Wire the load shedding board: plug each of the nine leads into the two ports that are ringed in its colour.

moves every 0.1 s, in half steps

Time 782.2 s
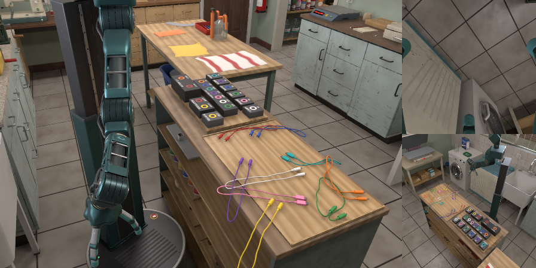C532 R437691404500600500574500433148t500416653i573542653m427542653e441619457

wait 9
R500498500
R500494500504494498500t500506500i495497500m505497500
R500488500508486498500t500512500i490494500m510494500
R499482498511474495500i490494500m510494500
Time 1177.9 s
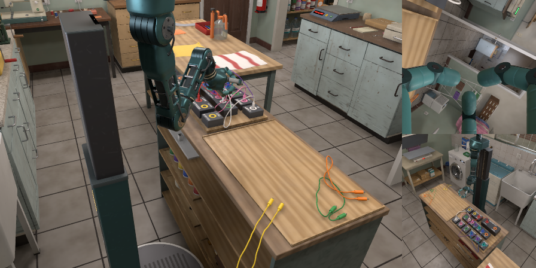C532 R541644572579538548539408508025t500479637i518510637m482510636e476646501

R561460471496500477500
R591478457484498472500
R604490447473494470500
R603494443465490470500
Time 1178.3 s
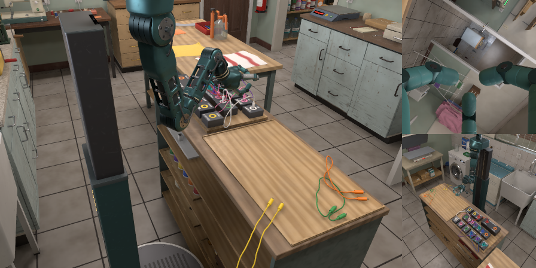C532 R558638564584527546521404518028t500477637i519511637m481511636e480646500

R597496436458486470500
R592496429453484472500
R584496426449482477500
R582494426446480480500
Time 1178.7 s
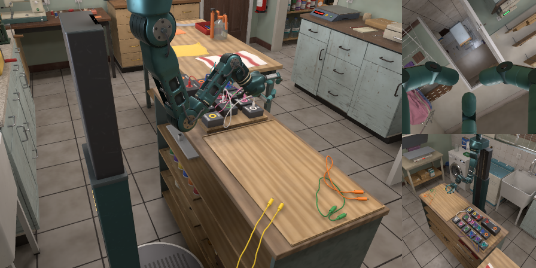C532 R579637549584526548497414551028t500477637i519511637m481511636e486645499

R577494428444478484500
R574494431443478487500
R568494433440478493500
R565494436441478495500
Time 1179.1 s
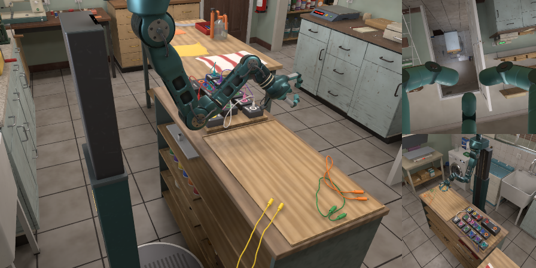C532 R595636533578540548478445580028t500477637i519511637m481511636e497642498

R562494437442478498500
R561494436441478502500
R558494437439478505500
R557494439441478508500
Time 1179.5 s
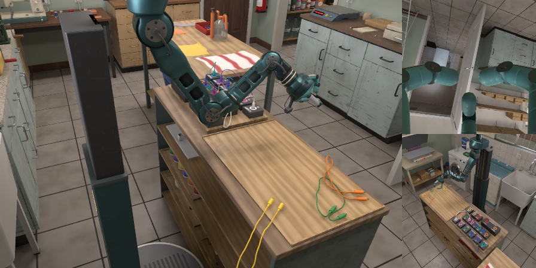C532 R608635519569560539463483591028t500477637i519511637m481511636e510635498

R557492439442478511500
R558492437443478513500
R560494434444478516500
R560494434445478519500
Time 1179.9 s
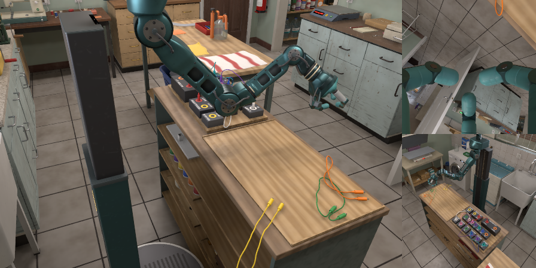C532 R621634504557580519448517583028t500477637i519511637m481511636e524625497

R560494427445476519500
R560494421446476517500
R557494413446476515500
R551494406449478514500
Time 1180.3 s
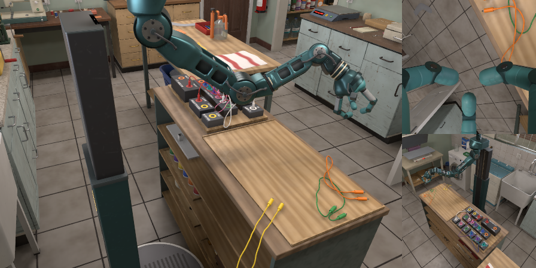C532 R634633486543590493430539560028t500477637i519511637m481511636e536613493

R540500419461480510500
R529504440474486506500
R515504469486492503500
R503502493
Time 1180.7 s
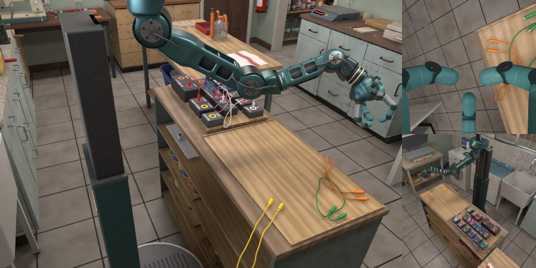C532 R640633472539589478422545543028t500477637i519511637m481511636e540607489

hold
R499500502
hold
R500506500
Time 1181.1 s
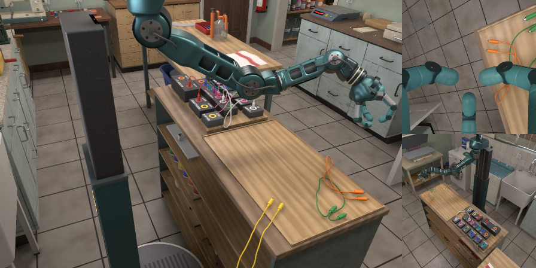C532 R640634472540589478422545543028t500477637i519511637m481511636e540607489

R500514500e500514500
R500524500e500526500
R500530500e500534500
R500536500e500538500
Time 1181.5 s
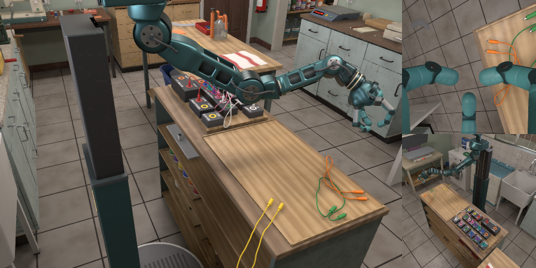C532 R640639472540589478422545543028t500477637i519511637m481511636e540612489

R500546500e498542499
R500552500e498544499
R500546500e498544499
R499544502e500544500
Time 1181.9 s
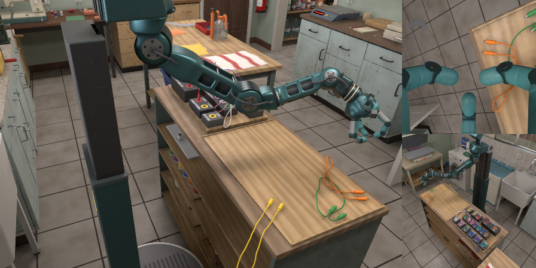C532 R640649472540589478422545543028t500477637i519511637m481511636e540621489

R499542502e500542500
R500542500e500542500
R500542500e500542500
R500540500e500540500
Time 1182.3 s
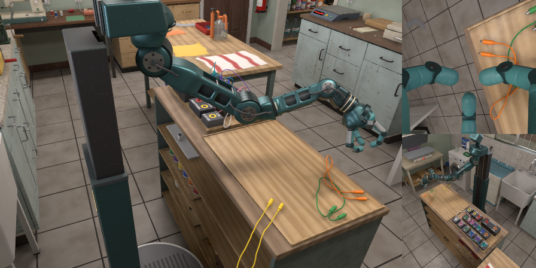C532 R640658472540589478422545543028t500477637i519511637m481511636e540631489

R500540500e500540500
R500538500e500540500
R500540500e500542500
R500542500e500542500
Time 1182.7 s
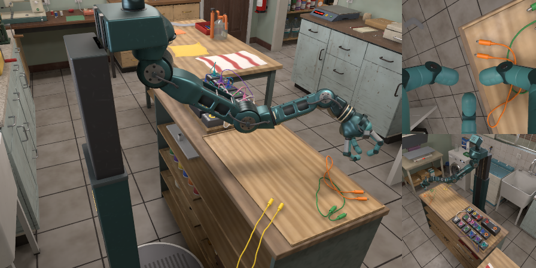C532 R640667472540589478422545543028t500477637i519511637m481511636e540640489

R500542500e500542500
R500540500e500542500
R500544500e500544500
R500542500e500544500
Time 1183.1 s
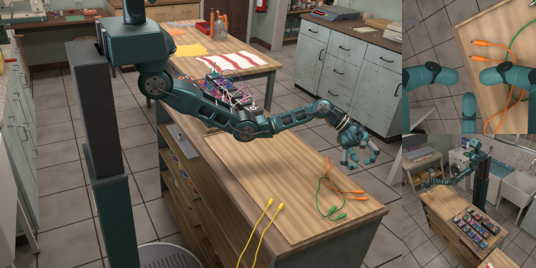C532 R640677472540589478422545543028t500477637i519511637m481511636e540649489

R500542500e500544500
R500544500e500544500
R500546500e500544500
R500544500e500544500
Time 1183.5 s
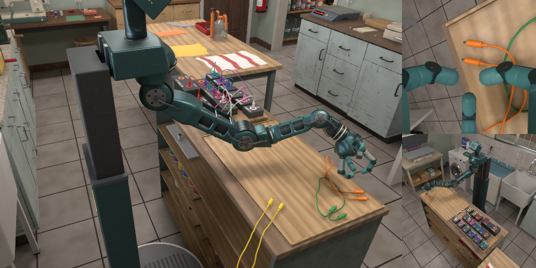C532 R640687472540589478422545543028t500477637i519511637m481511636e540659489

R500540500e500544500
R500536500e500542500
R500528500e502538501
R500518500e500526500
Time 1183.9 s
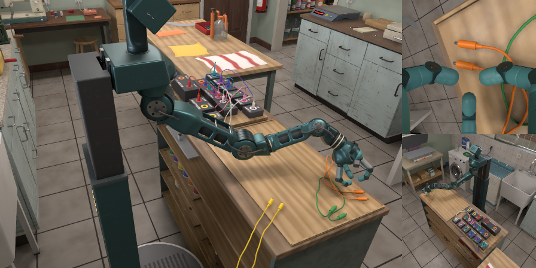C532 R640695472540589478422545543028t500477637i519511637m481511636e540668489

R500508500
R500502500
hold
hold
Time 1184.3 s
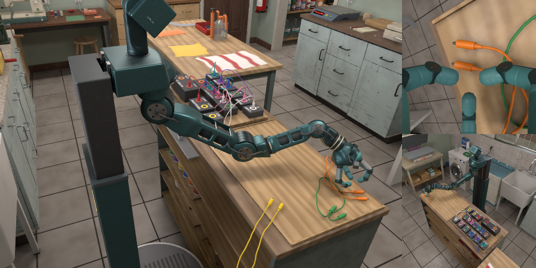C532 R640696472540589478422545543028t500477637i519511637m481511636e540669489

R499502497
R494500483
R491496468
R490496461
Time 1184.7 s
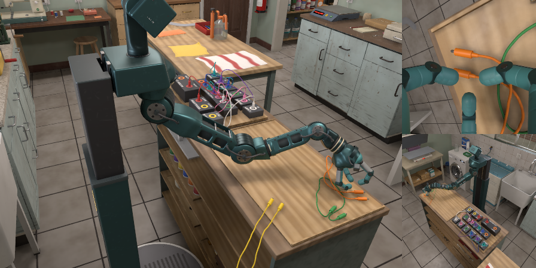C532 R639695468540589478422545543028t500477637i519511637m481511636e539670487

R490496461
R495498476
R499500493
hold
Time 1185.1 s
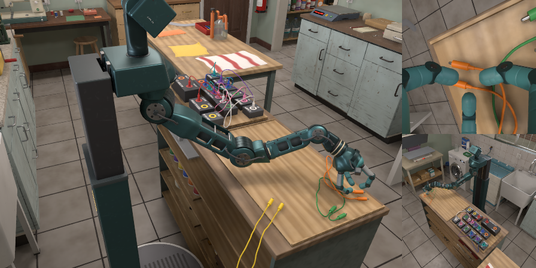C532 R638695463540589478422545543028t500477637i519511637m481511636e539672484

hold
hold
hold
R500484500503504497500
R500472500509512493500
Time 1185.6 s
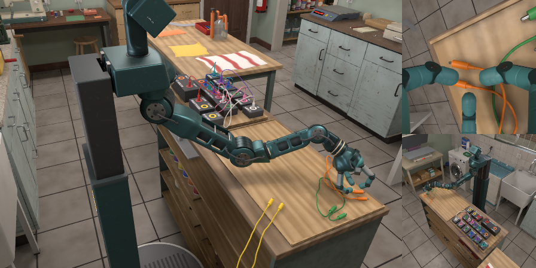C532 R638694463540589478423546544028t500477637i519511637m481511636e539671484

R500476500523524490500
R498488499537536489500
R500494496541542489500
R499494497542542487500
